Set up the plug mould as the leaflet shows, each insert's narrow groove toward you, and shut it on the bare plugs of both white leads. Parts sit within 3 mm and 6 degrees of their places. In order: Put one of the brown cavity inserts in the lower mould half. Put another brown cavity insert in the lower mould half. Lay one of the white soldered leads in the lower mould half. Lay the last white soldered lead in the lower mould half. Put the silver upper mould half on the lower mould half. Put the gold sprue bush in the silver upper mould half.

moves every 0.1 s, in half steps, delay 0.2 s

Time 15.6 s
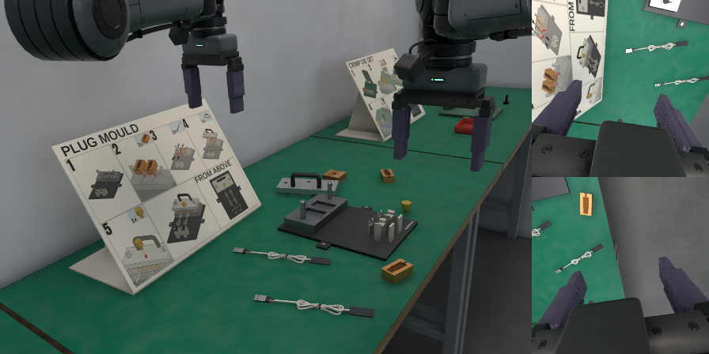C521 R555557397500600500580500440094e546497307 L472547458500600500580500440094e448500371

hold
B501499502
B504496507
B508492513
B512488520
B515484527
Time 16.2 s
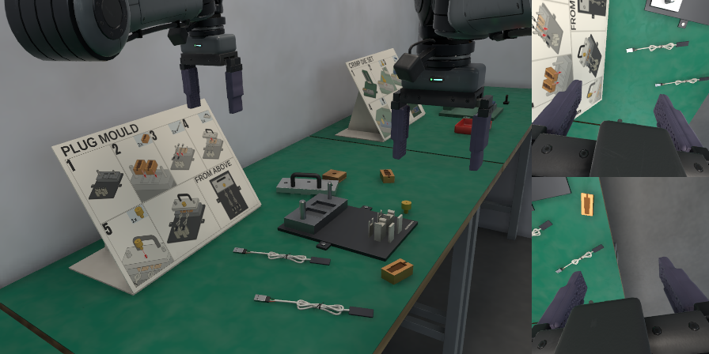C521 R555557398500600500581500442094e547497308 L471547458500600500581500441094e449500371

B519481533
B523478539
B526474545
B529471550
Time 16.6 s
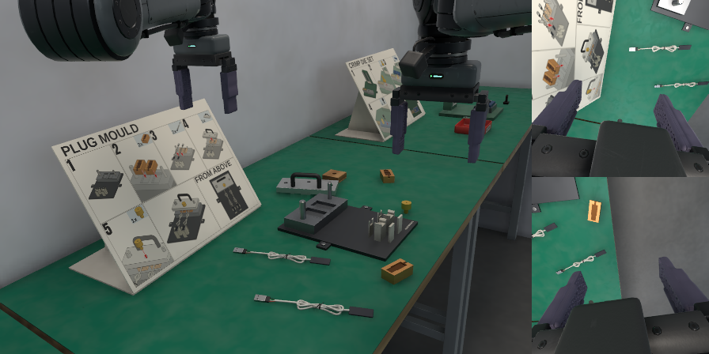C521 R557557406500600500586500449094e555497314 L468547458500600500586500449094e453500369

B533469555
B536466560
B538464565
B540462568
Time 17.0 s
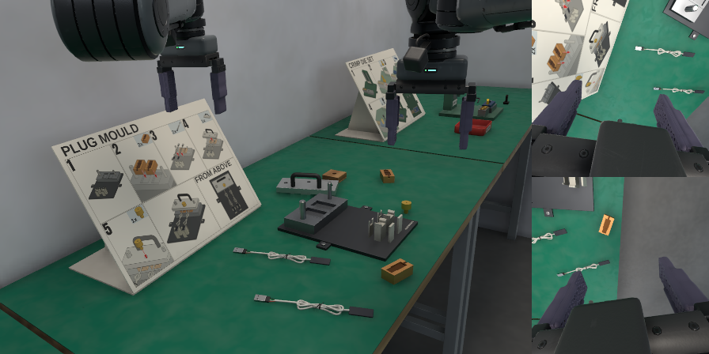C521 R558557420500600500593500464094e571497328 L462547456500600500593500464094e461500367

B543460572
B545458575
B547457577
B548456579
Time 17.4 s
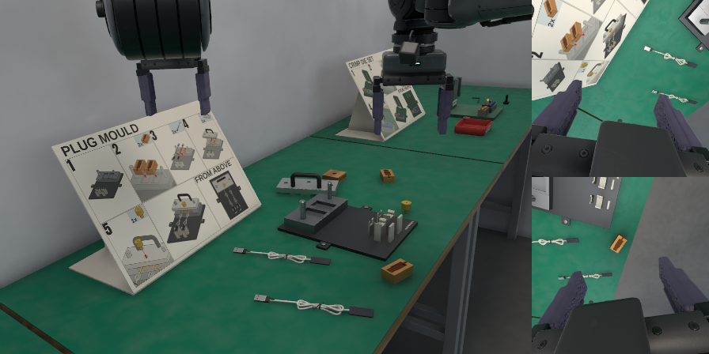C521 R556557438500600500599500485094e588497351 L454547453500600500599500485094e472500365

B549456581
B549455582
B549455582
B549455581
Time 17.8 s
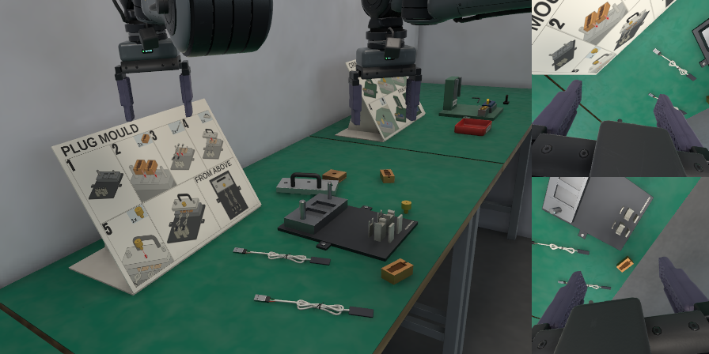C521 R549557458500600500599500510094e602497381 L447547447500600500600500510094e486500367

B549455581
B548456580
B547457578
B545458575
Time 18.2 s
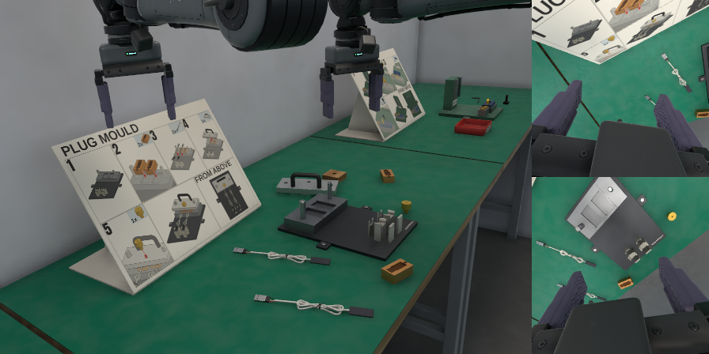C521 R537557476500600500594500535094e607497415 L441547440500600500594500535094e499500372

B543460572
B541462569
B539464566
B536466561
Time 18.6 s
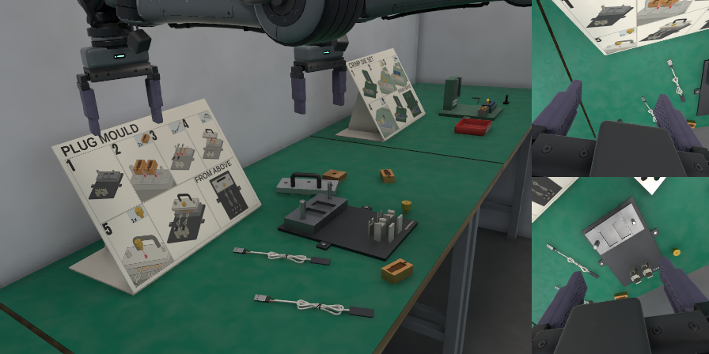C521 R522557490500600500583500556094e605497447 L437547432500600500583500555094e510500379

B533468556
B530470551
B527473546
B524477541
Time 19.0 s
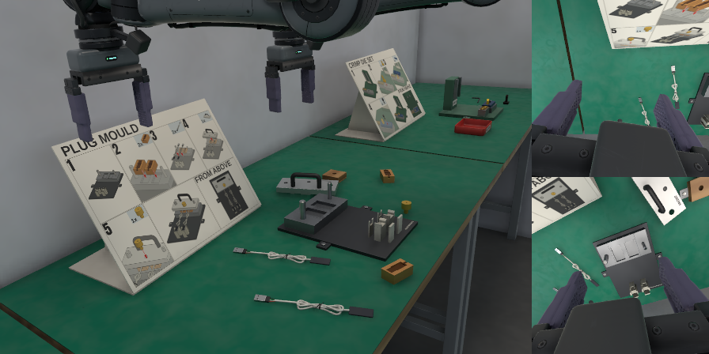C521 R508557497500600500571500570094e597497472 L436547425500600500572500570094e517500387

B520481535
B516484528
B512487521
B508491515
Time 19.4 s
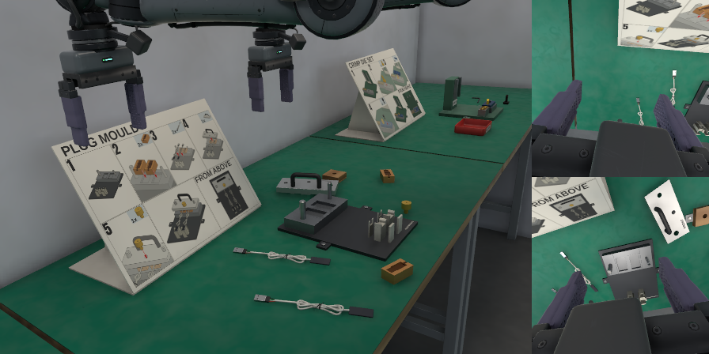C521 R499557501500600500562500578094e589497487 L435547420500600500563500578094e521500393

B505495509
hold
hold
hold
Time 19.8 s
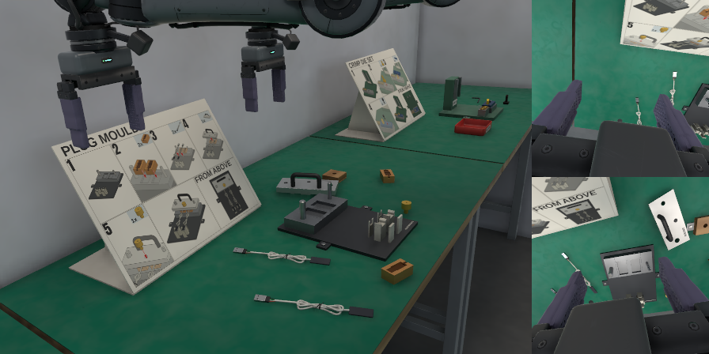C521 R495557502500600500559500581094e586497493 L435547419500600500559500580094e522500395

hold
hold
R500502500 L500502500
R500512500e500512500 L500512500e500512500
R500528500e500528500 L500528500e500528500
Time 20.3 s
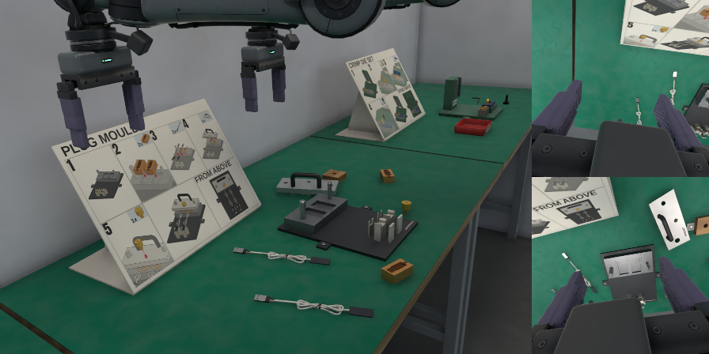C521 R495557502500600500559500581094e586497493 L435547419500600500559500580094e522500395

R502540500e500538500 L502542500e500538500
R500550500e500540500 L500550500e502540502
R500548500e500540500 L500548500e500540502
R500540500e500540500 L500540500e500540500
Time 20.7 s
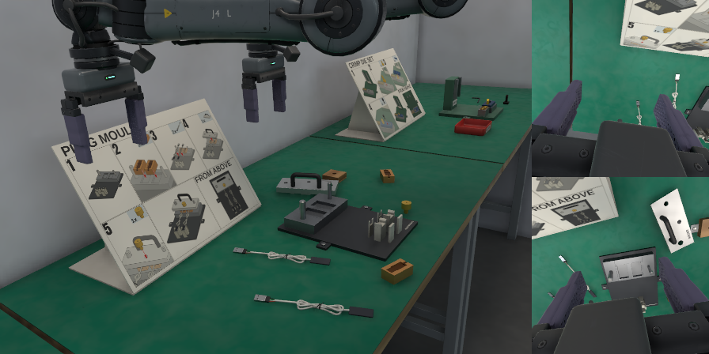C521 R496564502500600500559500581094e586502493 L435554419500600500559500580094e522505395

R500538500e500540500 L500538500e500540500
R500540500e500540500 L500538500e500540500
R500540500e500540500 L500538500e500540500
R500538500e500540500 L500538500e500540500
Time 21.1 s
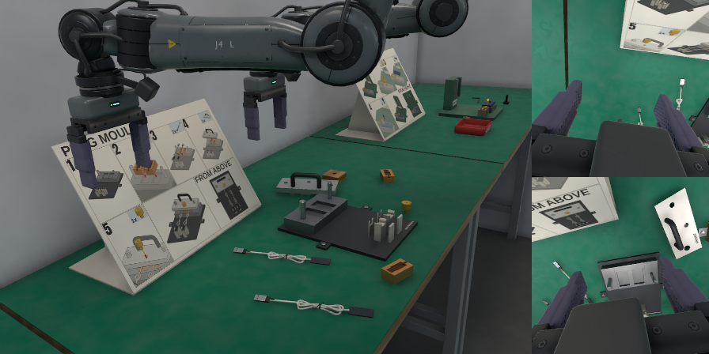C521 R496574502500600500559500581094e585511493 L435564419500600500559500580094e522514395

R500530500e500540500 L500532500e498540498
R500518500e500532500 L500518500e498532498
hold
hold
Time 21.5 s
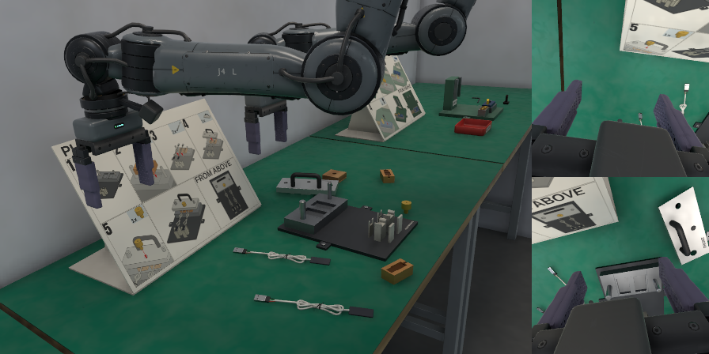C521 R496581502500600500559500581094e585520493 L435572419500600500559500580094e522523395

hold
hold
L500502500
R512500505500500500495 L514506501500500500496
R537502513500498500500 L542514503500502500500
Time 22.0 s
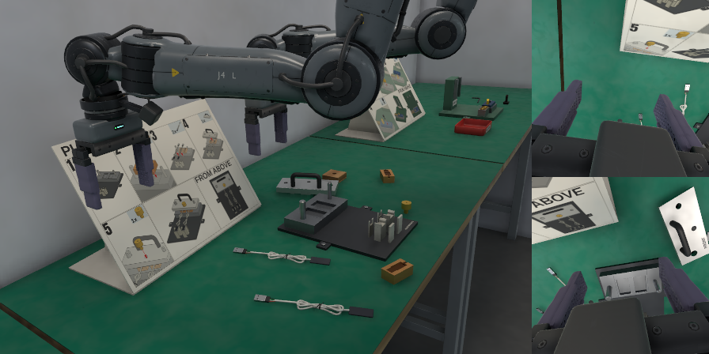C521 R496582502500600500559500581094e586522493 L435572419500600500559500580094e522525395

R566506521500494500490 L573526504500504500493
R586506525500492500500 L593532505500506500500
R595504528500492500488 L601534506500508500495
R595504530500490500500 L603534506500508500500
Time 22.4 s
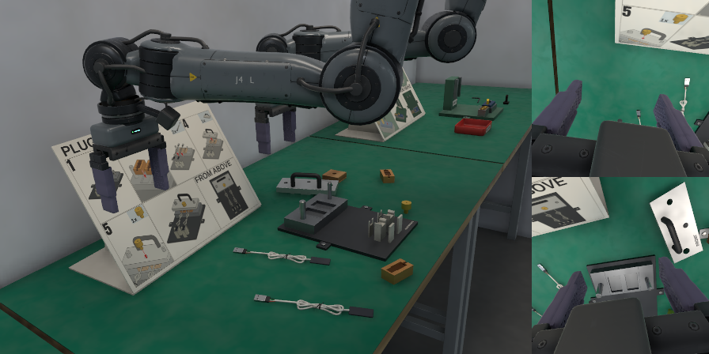C521 R503582504500600500557500582091e593524493 L444575419500600500561500579088e530527393

R593504531500488498495 L603534506500508500497
R593504531500490498500 L603536506500510498500
R595504530500490500500 L603534504500510498496
R595506530500488500500 L603534506500508500500
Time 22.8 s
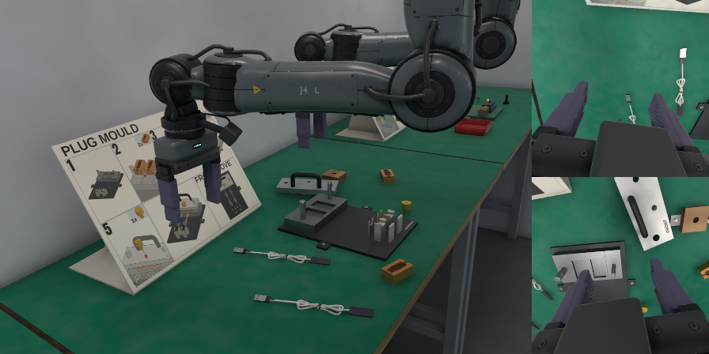C521 R524583511500600500551500586074e612528490 L467582421500600500565501576080e551528386

R595506528502488500500 L603534506500508500500
R593504531502490500500 L601534504502510500500
R593504531500490498500 L601534506502510500500
R590504527500490498500 L603534506500508500500
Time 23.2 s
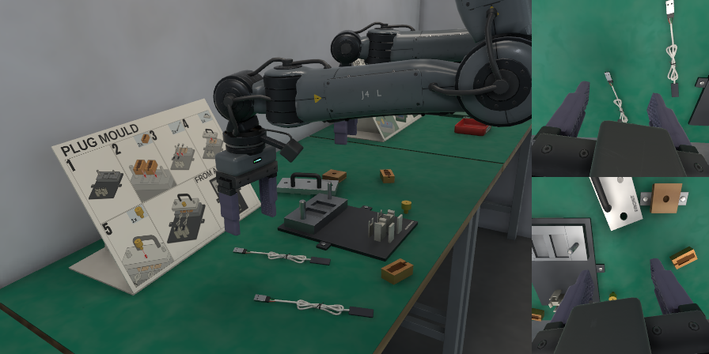C521 R546583518499600500543500590074e629527483 L490590422500600499571501571076e567524376

R576504524500492500500 L601534504500508500500
R556502518500496500500 L601534504500510500500
R533500511 L601534506500510500500
R515500507 L601534506500508498500
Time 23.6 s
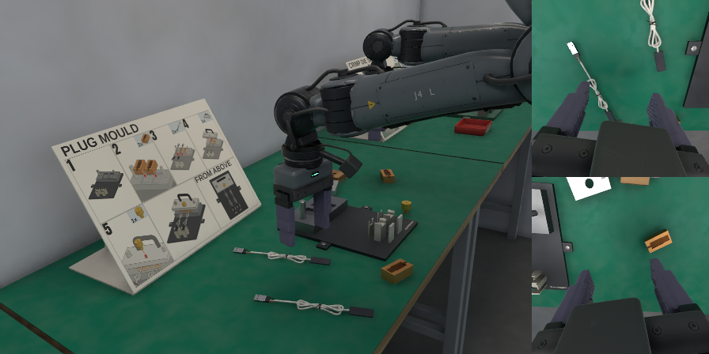C521 R565584524500600500536500593074e638524472 L513597423500600500575500566076e576517363

L601534506502508498500e498486470
L601532506502508500500e496490478
L587526505500508500500e495494488
R498500500 L564520503
